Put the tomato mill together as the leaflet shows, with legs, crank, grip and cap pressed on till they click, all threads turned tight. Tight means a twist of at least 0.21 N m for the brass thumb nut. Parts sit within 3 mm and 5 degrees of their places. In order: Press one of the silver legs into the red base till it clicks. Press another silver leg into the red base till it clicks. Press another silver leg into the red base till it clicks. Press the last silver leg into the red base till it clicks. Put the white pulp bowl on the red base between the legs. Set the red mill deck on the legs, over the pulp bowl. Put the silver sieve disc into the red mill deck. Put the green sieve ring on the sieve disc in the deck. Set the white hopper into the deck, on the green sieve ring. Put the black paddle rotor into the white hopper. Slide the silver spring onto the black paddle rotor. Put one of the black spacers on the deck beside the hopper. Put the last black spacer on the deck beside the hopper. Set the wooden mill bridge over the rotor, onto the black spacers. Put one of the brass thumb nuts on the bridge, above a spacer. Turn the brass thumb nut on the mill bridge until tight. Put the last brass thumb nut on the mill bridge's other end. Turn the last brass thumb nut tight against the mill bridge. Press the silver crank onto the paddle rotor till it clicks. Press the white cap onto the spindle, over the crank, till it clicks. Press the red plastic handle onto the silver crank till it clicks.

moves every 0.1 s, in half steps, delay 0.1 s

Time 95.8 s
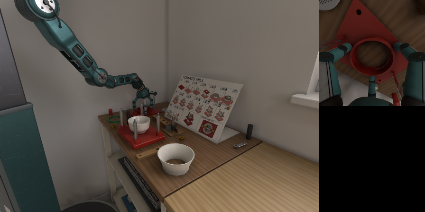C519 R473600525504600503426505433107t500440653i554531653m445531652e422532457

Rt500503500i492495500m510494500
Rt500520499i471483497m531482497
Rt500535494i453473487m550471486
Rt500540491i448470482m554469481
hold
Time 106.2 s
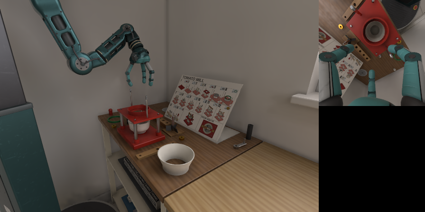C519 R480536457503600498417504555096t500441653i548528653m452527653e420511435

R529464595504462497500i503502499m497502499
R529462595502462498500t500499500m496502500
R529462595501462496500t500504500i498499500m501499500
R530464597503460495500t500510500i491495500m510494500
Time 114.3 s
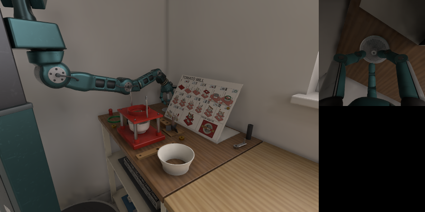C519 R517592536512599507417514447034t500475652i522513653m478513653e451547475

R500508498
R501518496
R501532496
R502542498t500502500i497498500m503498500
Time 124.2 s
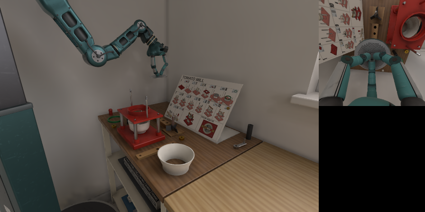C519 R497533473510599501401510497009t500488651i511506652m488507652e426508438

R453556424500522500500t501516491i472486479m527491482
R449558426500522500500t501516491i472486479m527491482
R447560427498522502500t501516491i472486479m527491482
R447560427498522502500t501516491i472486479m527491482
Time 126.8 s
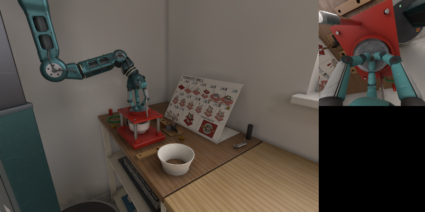C519 R475566441506600498405507530008t500488651i512507652m490506650e397517416

R500518500t500518489i473484480m523487484
hold
hold
R500510500
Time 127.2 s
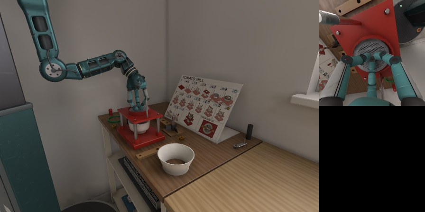C519 R475566441506600498405507530008t500488651i512507652m490506650e397518416

R500502500
R500492500
R500480500
R500474500
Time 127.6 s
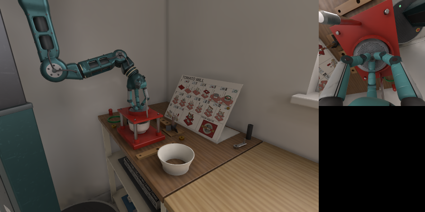C519 R475565441505600497405506530009t500488651i512507653m490506650e397518416

R498476500
R498486498
hold
hold
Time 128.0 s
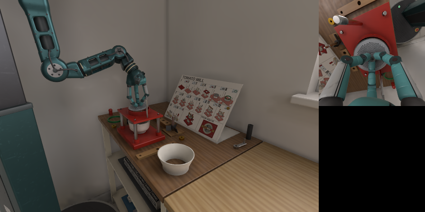C519 R474562441505600497405506530009t500488651i512507653m490506650e398518417

hold
hold
R500500502493500505500
R503504506487500510500
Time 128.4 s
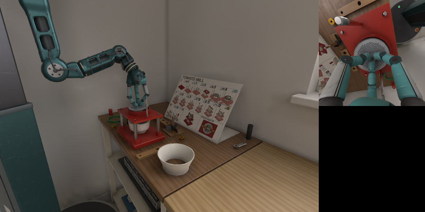C519 R475562440505600497405505530009t500488651i512507653m490506650e399517417

R505506505484500512500
R503510506486502512500
R503516504491502507500
R500524500t500517490m524486482
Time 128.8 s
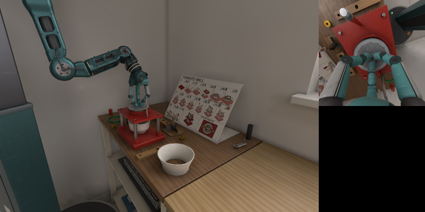C519 R475563441496599486405501531009t500488651i512507653m490506650e405517421

R498528498
R498528500m523487484
R500522502
hold
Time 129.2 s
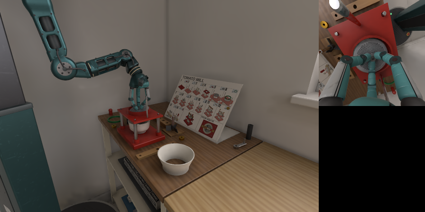C519 R475566441497599486405502531008t500489650i513508654m490506649e404517421

hold
R500512502
R500504502
R500502502
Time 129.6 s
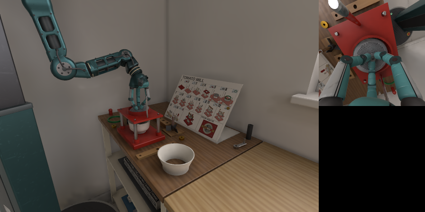C519 R475566441497599486405501531008t500489650i513508654m490506649e404517421

hold
hold
hold
R498502502
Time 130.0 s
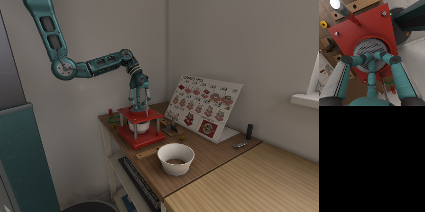C519 R475566441496599486405501531008t500489650i513508654m490506650e404517421

hold
R498504500
hold
R500502498
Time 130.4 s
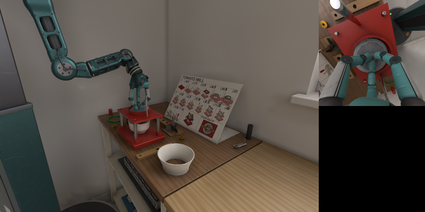C519 R475566441496599486405501531008t500489650i513508654m490506650e404517421

R502502498
hold
R504500501
hold
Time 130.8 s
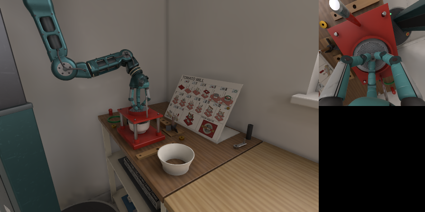C519 R475566441496599486405500531008t500489650i513507654m490506650e404517421

R502500502
R500500502
hold
R500504502
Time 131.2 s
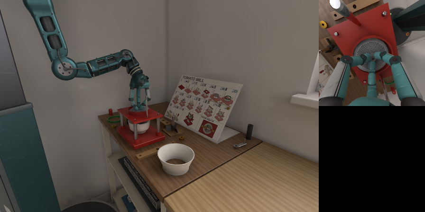C519 R475566441496599486405500531008t500489650i513508654m491505650e405517421

R500510500
R500512500
R500512500
hold
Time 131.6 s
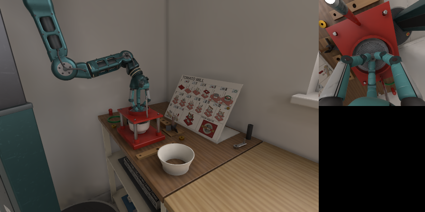C519 R475568441496599486405501531008t500489650i513507653m490506650e404517421

hold
Rt500517490i473484480
hold
Rt500513493i479488487m518490489
Rt500505498i492495496m506496497
Rt500499500i501500500m499500500
Rt500499500
Rt500498500i501501500m499501500
Rt500498500i501501500m498501500
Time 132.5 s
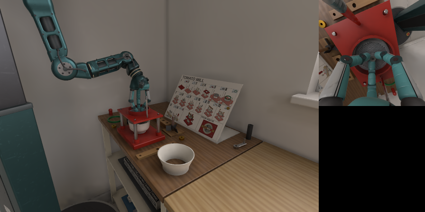C519 R475569441496599486405501531013t500486651i515509654m489507650e404517421

Rt500494500i506503499m494503500
Rt500491501i508505499m490506502
Rm488507502
Rt500493502i503502500m488507503
Rt500495501m488507503
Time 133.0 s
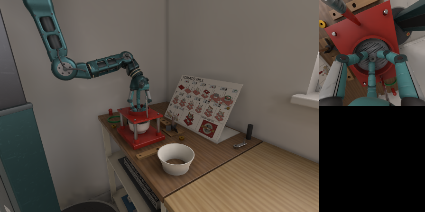C519 R475569441496599486405501531028t500478652i522513653m483510650e404517421

Ri499499500m489506504
hold
Rt500501499i498499499m495503502
Rt500509497i489494495m506497498
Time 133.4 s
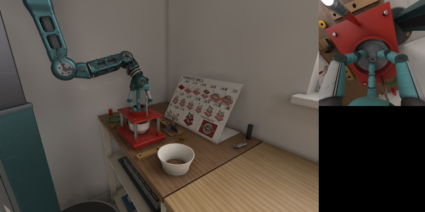C519 R475568441496599486405501531033t500474652i521512652m480512650e404517421

R498492502t500517493i480488489m516491492
R500476502t500516493i480489489m518490491
R506460511t500492503i510506504m493504504
R512456525t500485506i516509507m486508508
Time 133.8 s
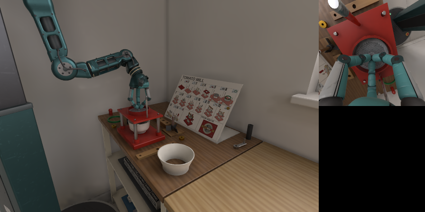C519 R475564442496599486405500531006t500488647i509505647m490506646e405517421

R523472551t500484505i520512507m483510507
R533494576502500500500t500495501i507504502m493504502
R536504588t500495501i504502500m496503500
R532506584504500499500
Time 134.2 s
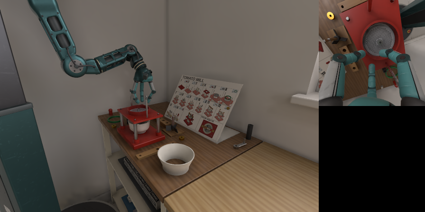C519 R481561456496599486405500531040t500473652i525515653m475514653e414514430

R520506574t500495501i503502500m496502500
R506508560504500497500t500498500i501501500m498501500
R495510549504500497500t500495500i504502500m496503500
R486510544504500499500t500499500i501501500m499501500
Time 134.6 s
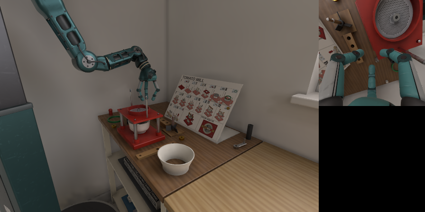C519 R483563470497599489405501531048t500468653i528516653m472516653e420511437

R477510540t500494500i505503500m495503500
R472512534504500499500t500499500i501501500m499501500
R468514531t500493500i506503500m494503500
R465514527504500499500t500499500i501501500m499501500
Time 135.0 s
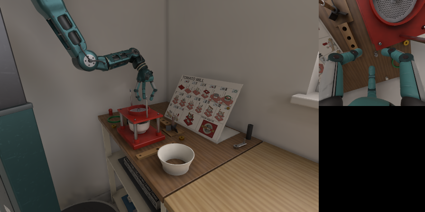C519 R479565477497600491405500531055t500464653i531518653m469518653e419511439

R463512523t500494500i506503500m494503500
R459514522502500500500t500499500i501501500m499501500
R456514520504498499500t500494500i506503500m494503500
R456514518t500499500i501501500m499501500
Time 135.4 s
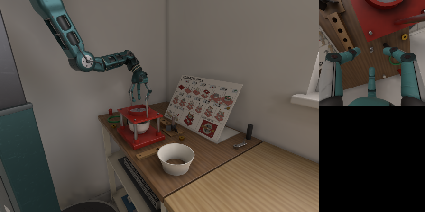C519 R469568482498600493405500530065t500459653i535520653m465520653e414512439

R456514516502500500500t500494500i506503500m494503500
R452514515502502500500t500499500i501501500m499501500
R450514515504500499500t500493500i506503500m494503500
R450514515t500498499i501501499m499501499
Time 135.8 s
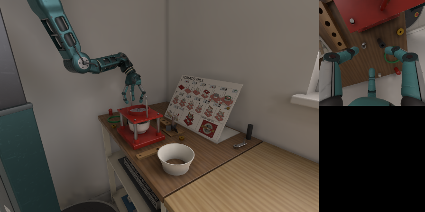C519 R461571486499600494405500530073t500455653i539522653m461522653e410513439

R449516513502500500500t500493499i506503499m494503499
R449514513502500500500t500498500i502501500m498501500
R450514515504500499500t500493500i506504500m494504500
R449514513t500498500i502501500m498501500
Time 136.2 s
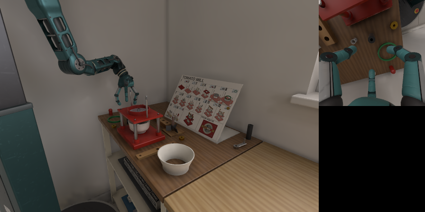C519 R450574489500600496405501530083t500449652i543525653m457525652e406514437

R449516513502500502500t500493500i506504500m494504500
R449516513502500502500t500498500i503501500m498501500
R451516513502500500500t500493500i507504500m493504500
R453520513502500500500t500498500i502501500m497501500
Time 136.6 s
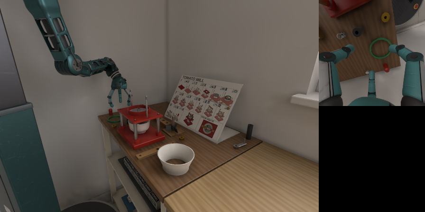C519 R439577492500600498405500530094t500444653i548528653m452528652e402515436

R457526512502500500500t500493500i506504500m493504500
R465534509502500500500t500498500i502501500m498501500
R477546507t500495500i505503500m496503500
R486554504502500502500
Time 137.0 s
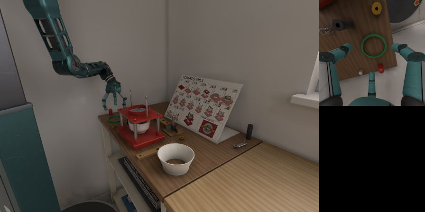C519 R431584494500600499405501530106t500439653i553530653m447531653e400515436

R494548503
R498536500
R500520500
R500506500
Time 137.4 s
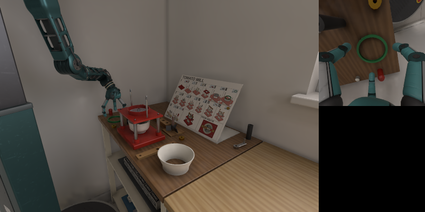C519 R430593494500600500405500530112t500436653i556532653m445532653e400514439

hold
hold
hold
R500508498
R500518498
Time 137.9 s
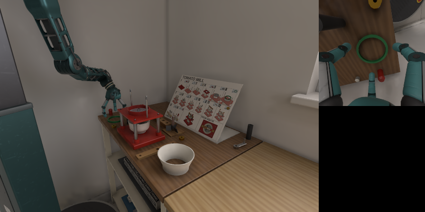C519 R430593495500600500405500530112t500436653i556532653m445532653e400514439

R500532498
R502540498
R502536498
R500524500
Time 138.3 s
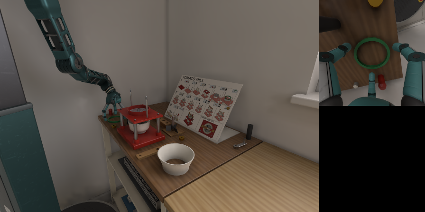C519 R430601494500600500405500530112t500436653i556532653m445532653e401513442

R500512500
hold
Rt500508500i495497500m505497500
Rt500514500i490494500m510494500
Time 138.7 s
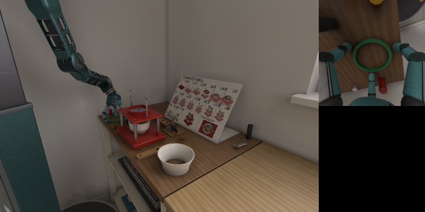C519 R430602494499600500405499530112t500436653i556532652m445532652e401513443

Rm511494500
Ri489494500m511494500
Rt500493500i498499500m501499500
Rt500499500i491495500m509495500
Rt500507499i483490499m516491498
Rt500514499i477487498m522487497
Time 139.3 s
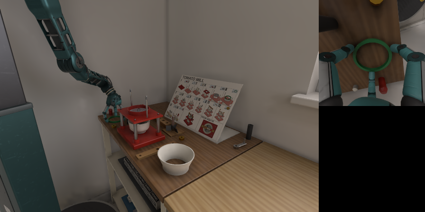C519 R430602494500600500405499530096t500443653i550529652m452528652e401513443

hold
Ri478487497
R500496500
R500484500
R500472500
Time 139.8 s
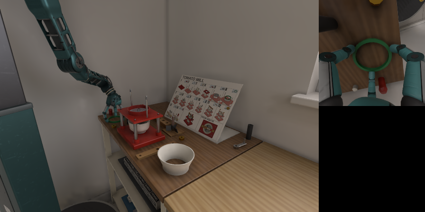C519 R430602494499600500405499530093t500446653i549528652m453527652e401513442

R500470498
R500476498
hold
hold
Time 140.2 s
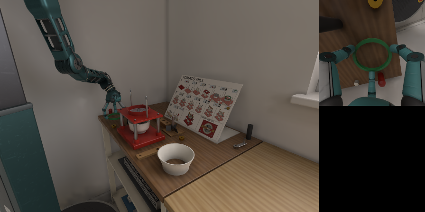C519 R430596494500600500405500530093t500445653i549528652m453527652e400514439

R500500500
hold
hold
R508490501500502500500
